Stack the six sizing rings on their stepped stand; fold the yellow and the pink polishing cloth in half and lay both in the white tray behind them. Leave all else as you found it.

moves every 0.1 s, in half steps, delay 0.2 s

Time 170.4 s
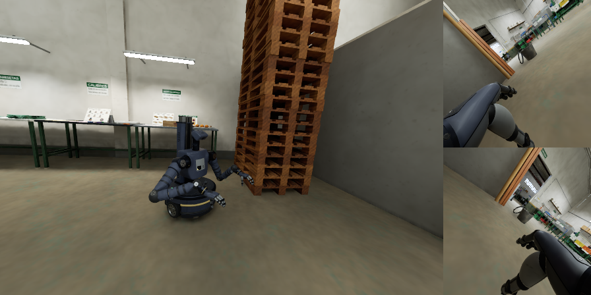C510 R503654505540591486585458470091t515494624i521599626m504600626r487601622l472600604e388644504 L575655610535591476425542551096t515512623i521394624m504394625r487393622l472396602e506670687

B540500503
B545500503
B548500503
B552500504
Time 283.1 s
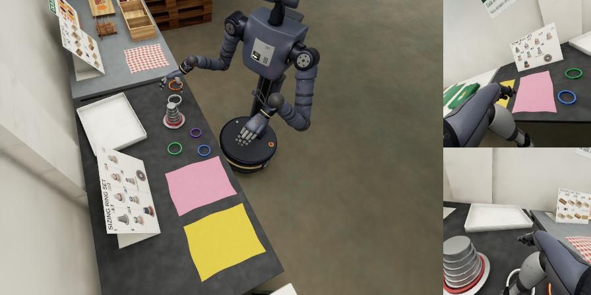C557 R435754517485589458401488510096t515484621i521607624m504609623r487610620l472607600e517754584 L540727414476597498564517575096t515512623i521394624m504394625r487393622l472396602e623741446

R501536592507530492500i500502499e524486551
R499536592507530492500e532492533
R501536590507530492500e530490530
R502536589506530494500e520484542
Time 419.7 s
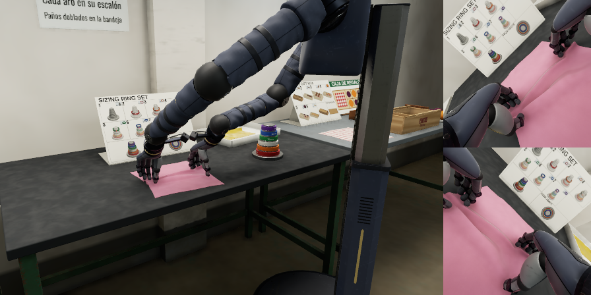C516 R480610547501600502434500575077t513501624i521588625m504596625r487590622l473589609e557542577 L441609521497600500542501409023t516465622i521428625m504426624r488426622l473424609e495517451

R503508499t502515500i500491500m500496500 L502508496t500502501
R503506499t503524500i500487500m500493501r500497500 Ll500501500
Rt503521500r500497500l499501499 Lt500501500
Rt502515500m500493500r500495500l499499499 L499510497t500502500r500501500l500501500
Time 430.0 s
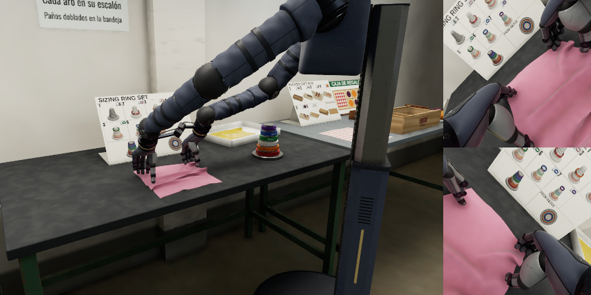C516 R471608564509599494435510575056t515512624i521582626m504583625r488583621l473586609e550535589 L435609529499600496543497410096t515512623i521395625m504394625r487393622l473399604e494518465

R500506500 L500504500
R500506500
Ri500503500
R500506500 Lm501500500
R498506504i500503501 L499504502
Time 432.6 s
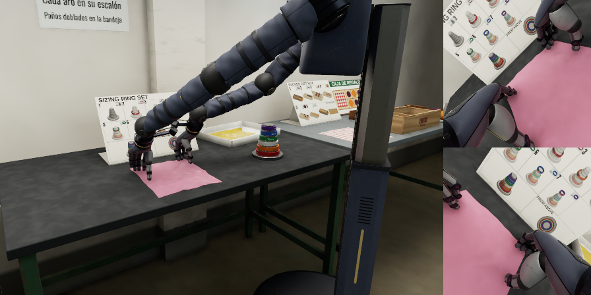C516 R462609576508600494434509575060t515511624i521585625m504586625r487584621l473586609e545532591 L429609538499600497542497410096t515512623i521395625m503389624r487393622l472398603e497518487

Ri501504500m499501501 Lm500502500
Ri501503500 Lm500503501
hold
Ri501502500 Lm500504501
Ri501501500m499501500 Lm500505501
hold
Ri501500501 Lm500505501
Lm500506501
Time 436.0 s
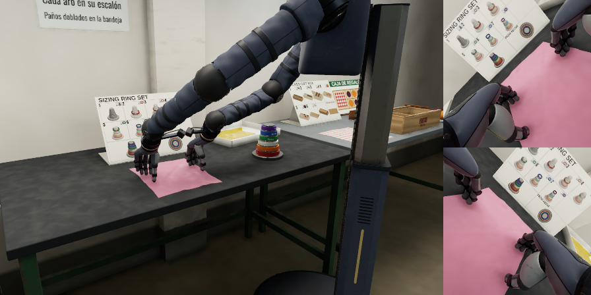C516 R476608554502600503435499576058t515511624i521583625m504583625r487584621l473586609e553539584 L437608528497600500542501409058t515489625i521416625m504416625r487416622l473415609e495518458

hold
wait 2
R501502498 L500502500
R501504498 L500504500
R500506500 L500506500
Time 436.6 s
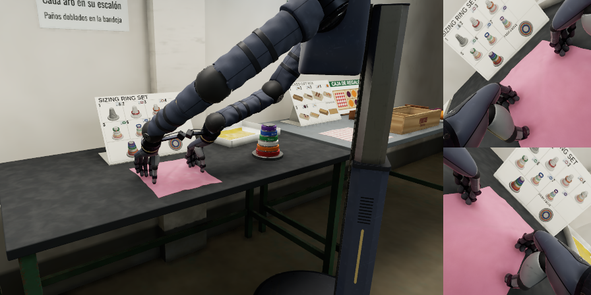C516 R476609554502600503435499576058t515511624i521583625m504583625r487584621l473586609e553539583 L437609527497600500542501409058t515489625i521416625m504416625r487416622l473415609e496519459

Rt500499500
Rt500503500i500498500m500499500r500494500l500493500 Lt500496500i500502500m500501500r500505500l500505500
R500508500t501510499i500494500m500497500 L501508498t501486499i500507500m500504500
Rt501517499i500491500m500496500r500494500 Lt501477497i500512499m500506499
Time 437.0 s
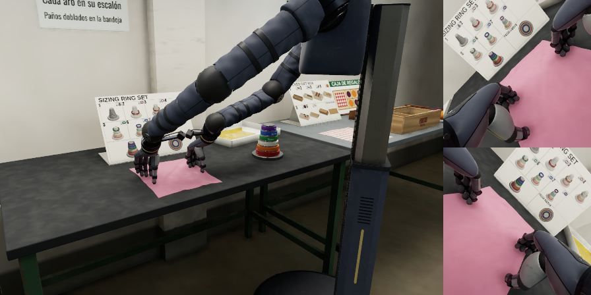C516 R476609554502600503435499576057t515511624i521583625m504583625r487584621l473586609e553539583 L437609528497600500543501410059t515490625i521416625m504416625r487416622l473415609e496520459

R501506503t502518498i500491500m500495500r500497500l500498500 Lt502474496i500512499m500507499r500503500l500502500
Rt502524496i500488499m500493499r500497500l500498500 L499506502t502471493i500515497m500509498r500505500l500504500
Rt502518497m500493499r500495500l500495500 Lt501486496i500512498m500508499r500508500l500508500
Rt501507499m500494499r500493500l500493500 L501508498t500499500i500508499m500506500r500509500l500509500
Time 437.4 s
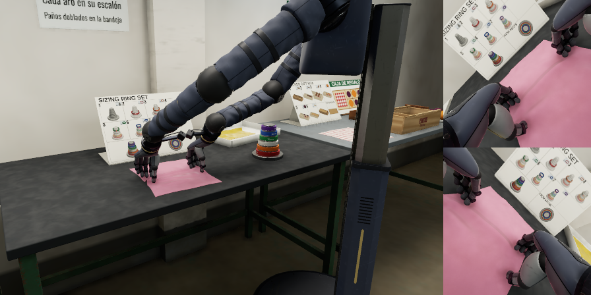C516 R477609553502600502434500575044t515519624i521576625m504580625r488578622l473579609e553539582 L437609527497600500543501410035t516474623i521424625m504422624r487421622l473420609e496520459

R504506500t500498501m500495500r500492500l500492500 Lt499507504i500502501m500504501r500508500l500508500
Rt499494502i500497500r500494500l500494500 Lt499509504r500506500l500505500
R504508497t499494502r500496500l500496500 L503508495t499507503r500504500l500504500
R503508499t499495501r500497500 L502510496m500502500r500504500l500504500
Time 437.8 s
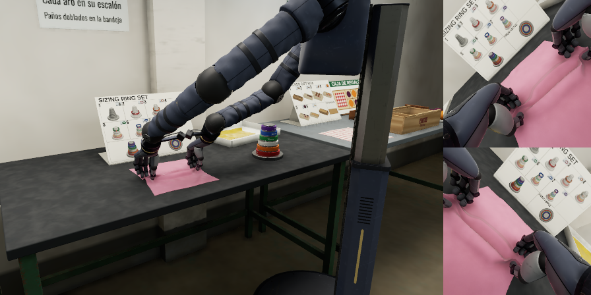C516 R476610554502600503435499576022t516534622i521571625m504572624r488571622l473572609e553539583 L437610528497600501543502410017t516463621i521433624m504430624r487431622l473429609e496520460

Rt499495501l500498500 Lt500503501
Ri500498500r500499500l500499500 Lt500504501i500500501m500500501r500501500l500501500
Rt499492502i500501501m500502501r500504500l500503500 Lt500507501i500497501m500497501r500495500l500495500
Rt499489502i500503501m500504501r500508500l500508500 Lt499511501i500494500m500494500r500490500l500490500
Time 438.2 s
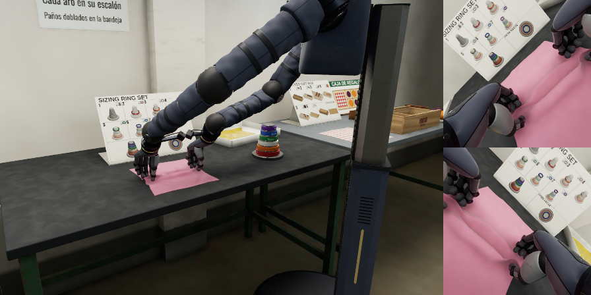C516 R476610554501600503435498576025t516531623i521571625m504571624r488566622l473568609e553539582 L437609528497600501543502410021t516468623i521433625m504432624r487436622l473434609e496520460

Rt500489502i500504501r500509500l500509500 Lt499512501i500492500m500494500r500490500l500489500
Rt500488501i500504500 Lt499512501i500492500m500494500r500493500
Rt500487501i501504500 Lt500514502i500493501m500496501
Rt500486501i501505500 L501510494t500514502i501494501m500497501
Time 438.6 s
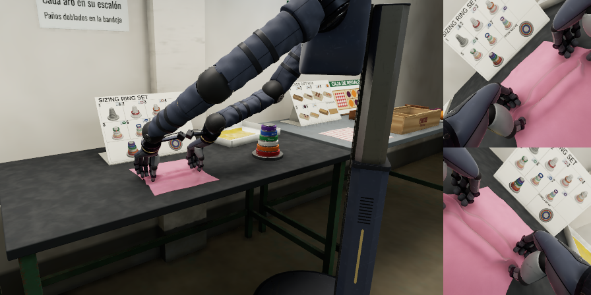C516 R476609554501600503435499576030t515528623i521572626m504574625r488574622l473576609e553539582 L437609528497600501543502410029t515472623i521429625m504427625r487427622l473424609e496520460

Rt500486501m500501500 Lt500515502i501494501m500497501
R503508499t500486501i500504500 Lt500515501
Rt500486501 Lt500515500
Rt500498501i500499500m500499500r500494500l500494500 Lt500502501i500501500m500501500r500505500l500505500
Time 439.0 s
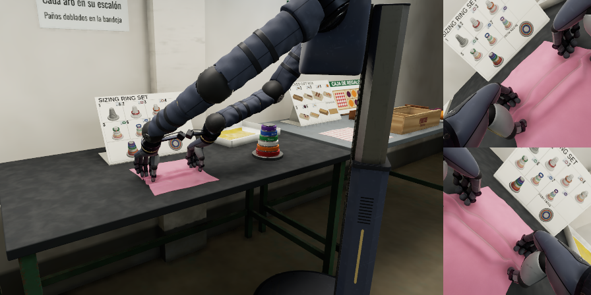C516 R476609554502600503435499576037t515522623i521575625m504574625r488575622l473577609e553539583 L437609529497600501543502410037t515477624i521423625m504424625r487425622l473423609e496520460

Rt500509499i500494499m500497499 Lt501491499i499505499m500503499
Rt501519497i500489499m500495499 L504510493t501479496i499511498m500505498
Rt502523495i499487498m500494499 Lt502470492i499515497m500508498
R498506504t503527491i499486497m500492498r500498500l500498500 L500508500t503468489i500516497m500508498
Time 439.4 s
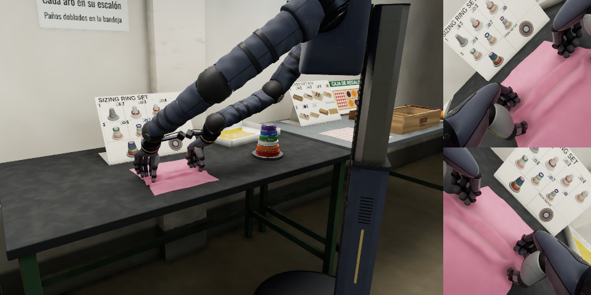C516 R476609554502600502435500576035t515523623i521573625m504573625r488570622l473572609e553539583 L437609528497600500543501410038t515478624i521425625m504426625r487429622l472427609e496520460

Rt502517494i499488497m500493499r500495500l500496500 Lt502481493i500514497m500507499r500502500l500503500
R502506501t500503500i500493499r500494500l500494500 Lt500496500i500509499m500505500r500505500l500505500
R504506497t499495503i500498500m500498501r500495500l500495500 L502508492t499507505i500504500m500502501r500506500l500506500
Rt499493504i500499501r500496500l500495500 Lt499510505i500502500r500505500l500505500
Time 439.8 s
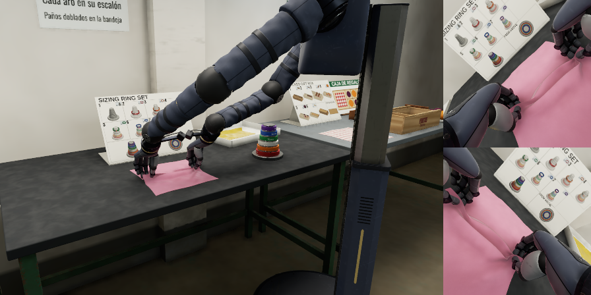C516 R476610554502600503435499576003t517546618i520562623m504565623r488567622l472569609e553539583 L437610529497600501543502410000t518449616i521436623m504435623r487431622l472429609e496520460

Rt499492504r500497500 Lt499510504i500502500r500505500l500505500
R502508501t499493503i500500501r500497500l500497500 Lt499508503i500501500m500500501
Rt499495502m500499501r500497500l500498500 Lt499507503i500500501
Rt499494502r500499500 Lt499505502m500499501
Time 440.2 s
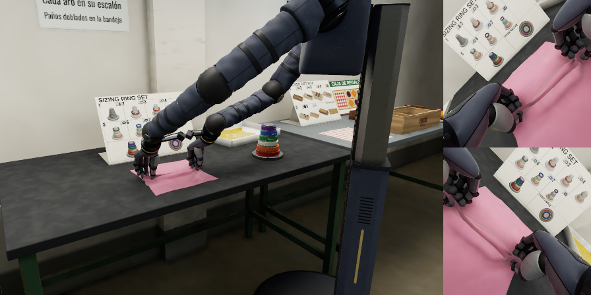C516 R476610554501600503435499576009t516539622i520562624m504564624r488561622l472563609e553539582 L437610528497600501543502410008t516459621i521436624m504436624r487438622l472436609e496520460

Rt499492502i501502501m500501501r500502500l500502500 Lt500507502i500499501r500498500l500498500
Rt499490502i501504501m500502501r500506500l500506500 Lt500509502i500498501m500498501r500495500l500495500
Rt499489502m500503501r500507500l500507500 Lt500509502r500495500l500495500
R503508499t499488502i500505501r500505500 Lt500510502
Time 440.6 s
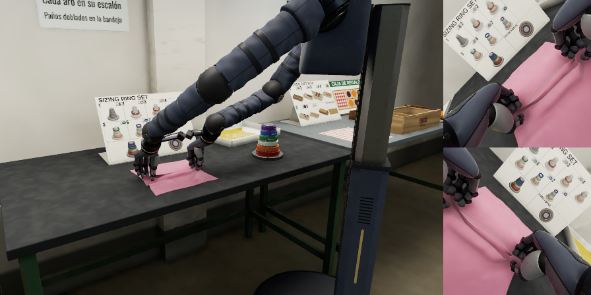C516 R476610554501600503435499576010t516538623i521562625m504563625r488561622l472563609e553539582 L437609528497600501543502410013t515464623i521436625m504435625r487438622l472436609e496520460

Rt499488502i500505501m500504500 Lt499511501i500497500m500498500
Rt499488502i500505501 Lt499512501i500497500
Rt499487502 Lt499512501i500497501
Rt499487502i500505501 Lt499512502i500496502m500498501
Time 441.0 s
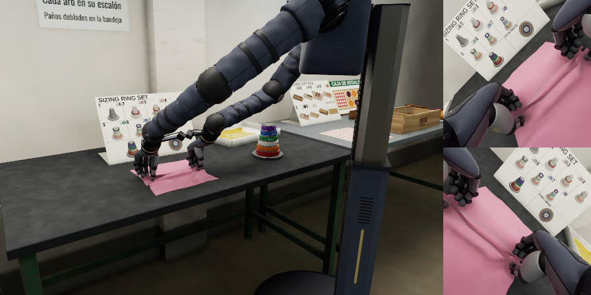C516 R476610554502600503435499576017t515533623i521564625m504566625r488567622l472569609e553539582 L437609528497600501543502410017t515467623i521435625m504435625r487434622l472432609e496520460

Rt500487502m500499500 Lt500512502
Rt500487502 L501510494t500507502i500497501r500502500l500502500
Lt501497500i500501500m500501500r500506500l500506500
Rt500488502 Lt501495499i500502499m500502499
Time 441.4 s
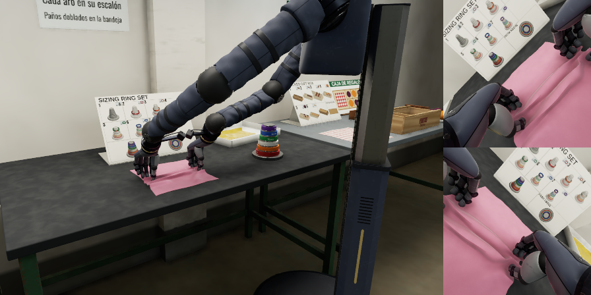C516 R476609554502600503435499576023t515529624i521567625m504567625r488567622l472569609e553539582 L437609528497600501543502410023t515473624i521436625m504433625r487434622l472432609e496520460

Rt500488502
R503508499t500500501i500496500m500496500r500495500l500495500 L502510496t501492498i500504499m500503499
Rt500502501i500495500 L502506496t501485496i500508498m500504499
R504506497t500503501i500494500m500496501r500495500l500495500 Lt502482495i500510497m500504499
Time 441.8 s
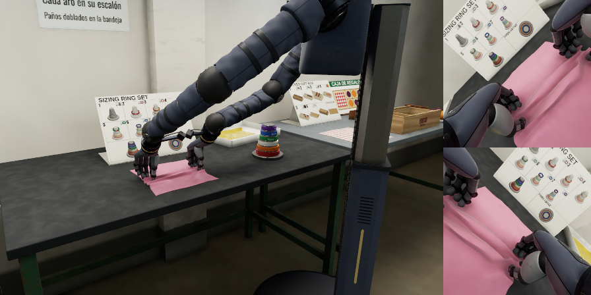C516 R476609554502600503435499576024t515528624i521568626m504566625r488567622l472569609e552539583 L437609528497600500543502410022t515472624i521435625m504435625r487439622l472437609e496520460

Rt500504500i500493499m500496500r500495500l500495500 Li500509497m500504499r500501500l500501500
R502506501t500505500i500493500m500495500r500495500l500495500 Li500507498m500503499r500502500l500502500
R501504503t500505500i500494500m500494500r500495500l500495500 Lt500495499m500503500
Rt500505500i500495500m500495500r500495500l500495500 Li499506499r500502500l500502500
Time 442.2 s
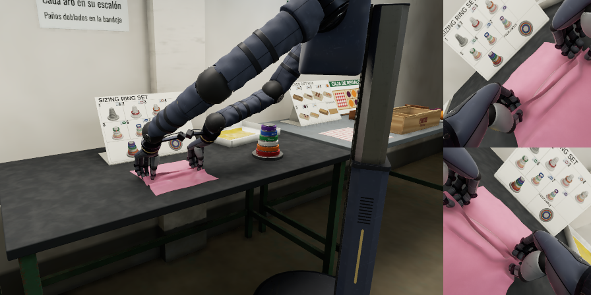C516 R476609554502600503435499576015t515532625i521561625m504561625r488560622l472562609e553539583 L437610528497600500543502410001t517456620i521441623m504439624r487440622l472438609e496520459

Rt500507500i500493500m500495500r500495500l500495500 Li499507498m500502500r500502500l500502500
Rt500502499i500493499m500494499r500495500l500495500 Lt500494498i499508498m500503499r500503500l500503500
Ri500492499r500494500l500495500 Lt500493497i500508498m500503499
Ri500495499m500494500r500494500l500495500 L498506499
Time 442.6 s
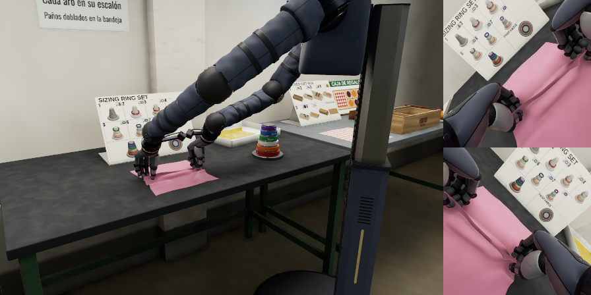C516 R476609554502600503434499576007t515534626i521556627m504555626r487554622l472556609e553539583 L437609528497600500543502410000t517456620i521442624m504441624r487442622l472440609e496520459

Ri500497499m500495500l500495500 Li500508498r500501500
R503506499m500494499 Lt500492497i499508498m500502500r500501500l500501500
Rt501508498i499494498m500498498 L499504497
R503506499t502516496i499491497m500497498r500499500 Lt500491497i500509497m500503500r500501500l500502500
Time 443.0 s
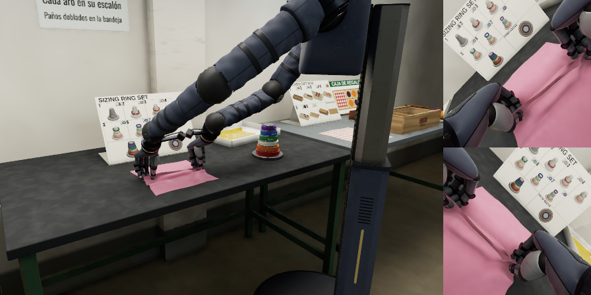C516 R476609554502600503435499576005t515532625i521552626m504551626r487548622l472550609e553539583 L437609528497600500542502409000t517456621i521443624m504443623r487444622l472442609e496520459

Rt503523492i499488495m500495496 Li500509497m500503499r500502500
Rt503524492i499488495 Lt501490496m500503499
Li499510497m500503499l501501500
Rm501493497 Lt500490496
Lr500501500
Lt501489496m500503499l500501500
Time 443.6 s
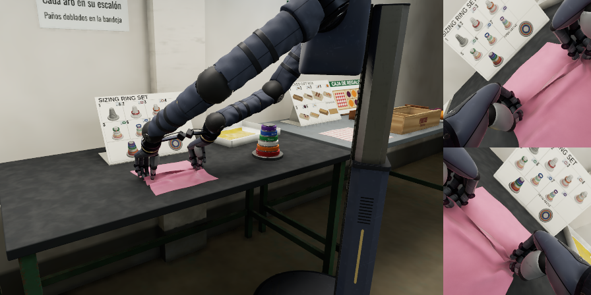C516 R476609554502600503435499576002t514535624i522551626m503552626r487547622l472549609e553539583 L437609528497600500543502410000t517456621i521443625m504444624r487447622l472445609e496520459

Ri498486494m501492496 Li500510496
Ll500501500
Lt501488495i499511496m501503499r500501500l500501500
Rt502523492 L501504498
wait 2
R502502501m501491496 L499502497
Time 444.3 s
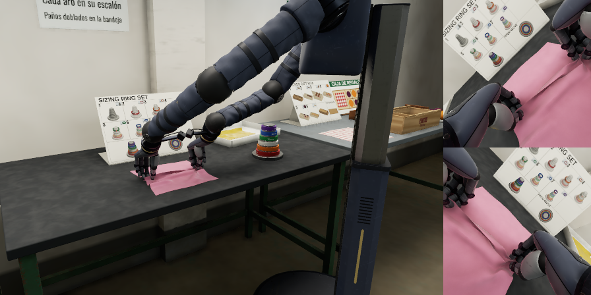C516 R476609554502600503435499576002t515535625i523550626m503552626r487547622l472549609e553539583 L437609528497600500543502410000t517456622i521443625m504445624r487448622l473446609e496520459

R502488501 L499486497
R502470501502500501500 L498468499
R500448500i496486494 L497444501m500503499
R502430501 L500428500
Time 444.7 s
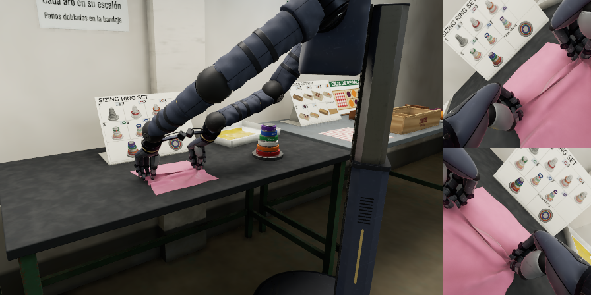C516 R476608554502600503434499576000t514536625i524550626m503552626r487547622l472549609e553539583 L437608527497600500543501409000t517456622i520443625m505445624r487449622l472447609e496519458

R502412501502500501500 L500408500502500501500
R502400501504500502500e486486526 L502396501504500502500e482444449
R506394506505496503500e486482534 L512392500506494501500e488442443
R517398511504488505500e494484545 L528398499506488501500
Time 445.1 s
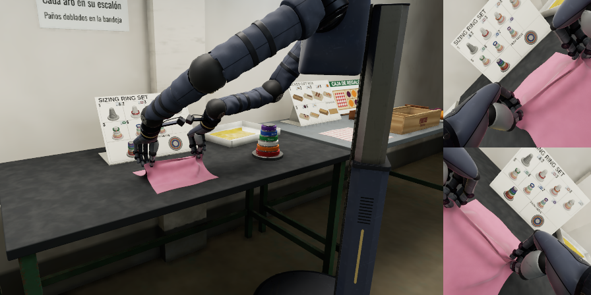C516 R476594554501600504435498576000t514536625i523551626m503551626r487547622l472549609e553538587 L437594528497600500542502409000t517456622i520443625m504446624r487449622l472447609e492511449

R530416525503478504500 L552414501504480500500
R542436536501470503500 L573432503503472499500
R547456544501466503500 L587454504503466499500
R545470543501464503500 L587468507502462501500
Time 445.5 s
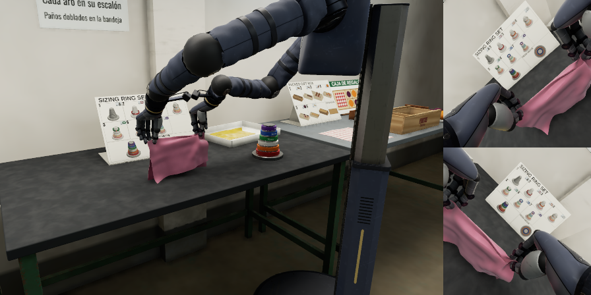C516 R479573557497600506428493570000t514536625i523551626m503551626r487547622l472549609e552535597 L443573527495600504550506414000t517456622i520443625m504446624r487449622l472447609e491501437

R543482539500462500500 L587480507502462501500
R539484537498464499500 L587484507503464499500
R540486535497464501500e552468581 L588486509501464498500
R541486534499464502500 L587486511501464498500
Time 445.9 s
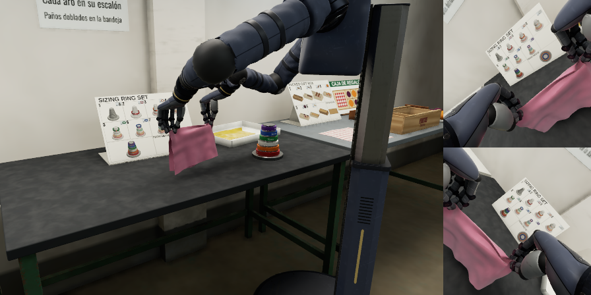C516 R489565565494600506413492548000t514536625i523551626m503551626r487547622l472549609e562532615 L461565528493600504571508430000t516456622i520443625m504445624r487449622l472447609e497506431

R535488528499470502500 L576490512500470500500
R525490521497478501500 L561492510500478500500t501488495
R512494511498486499500 L534496505500488500500
R503498504
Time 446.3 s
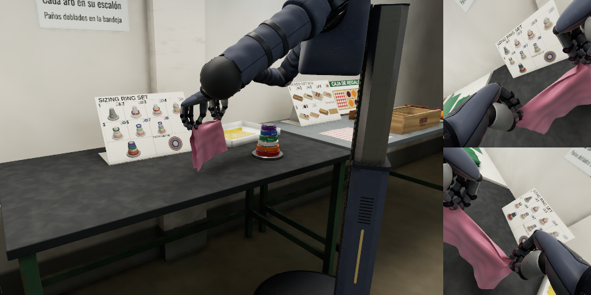C516 R497562572491600503404491525000t514536625i523551626m503551626r487547622l472549609e572526630 L479562530492600504586509450000t516456622i520443625m504445624r487449622l473447609e500515434

Li500512496
hold
Lr500501500l500501500
Lm500504499
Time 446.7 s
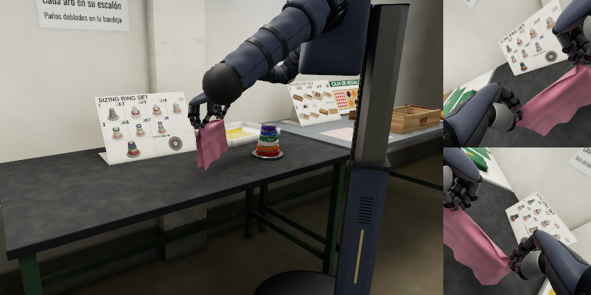C516 R498561574492600502402492519000t514536625i523551626m503551626r487547622l472549609e575523633 L483562531492600504589509454000t517456622i521443625m504445624r487449622l473447609e501517437

hold
Lt500487495 B500500498
B501500490
B502500477
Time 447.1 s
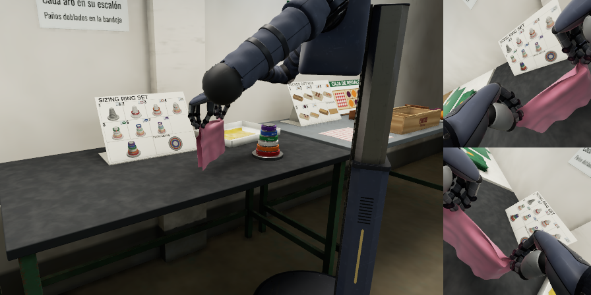C516 R499561574492600502402492520000t514536625i523551626m503551626r487547622l472549609e575523633 L483561531492600504588509454000t517457622i521444626m504446625r487449622l472447609e501517437

R501500503 L501500503t500486495i499512496m500504498r500501500l500501500 B503500462
L502500505 B504500448
R503500504 Li499513495 B505500438
R503500504 Lm500505498r500501500l500501500 B505500431
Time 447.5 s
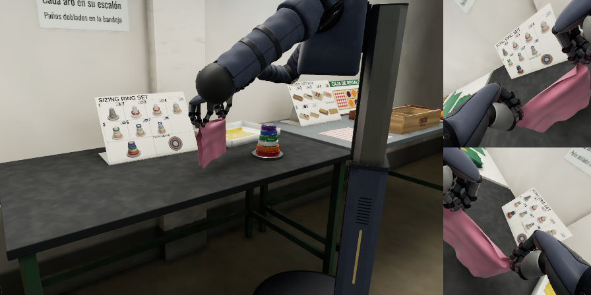C516 R501561579492600503404492525000t514536625i523551626m503551626r487547622l472549609e581523635 L484562538492600504585509449000t517456622i521443626m504446625r487450622l472448609e496517443

Lt501486494i499514495 B505500427
L502500501 B505500425
B506500427
R500500500500502500500 Lt500485494 B506500433
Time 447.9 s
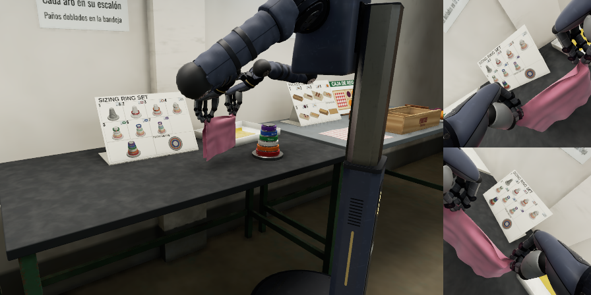C516 R514561599493600504411492544000t514536625i523551626m503551626r487547622l472549609e604523636 L488562561493600505574509433000t517456623i522443626m504446625r487451622l472449609e482517465

Lr500501500l500501500 B505500442
B503500453
Lm501505498 B502500466
R500500496 L500498496 B502500481
